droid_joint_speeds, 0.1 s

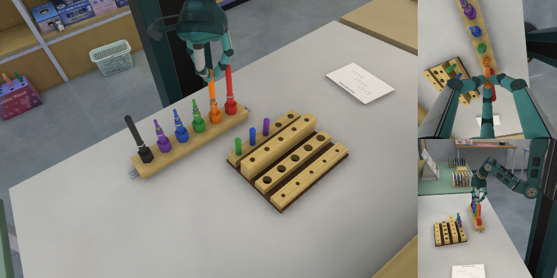R joints 25 -9 133 -16 -87 -159, 322 -149 177, 1 0 -100, -63 78 0, 9, tips 0 -11 151, 11 6 152, -12 7 152. Torso joints 817. Camera 746 -411 546, -56 31 -77, 59 80 -11

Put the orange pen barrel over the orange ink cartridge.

[-0.20, 0.09, -0.12, -0.51, -0.24, 0.72, 1.00, 0.000, 0.000, 0.000, 0.000, 0.000, 0.000, 0.000, 0.000, 0.000, -0.001]
